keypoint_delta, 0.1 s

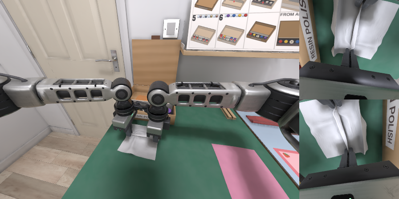R 26 353 254, 0 100 0, 25 0 97, 2. L -88 353 282, 0 100 1, -26 1 -97, 2. Base. Head 3 33. Camera 366, 0 55 84, 100 0 0

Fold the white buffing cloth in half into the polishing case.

R500488500500499496502499505 L499489501501499503499499495 B500500500 E500500
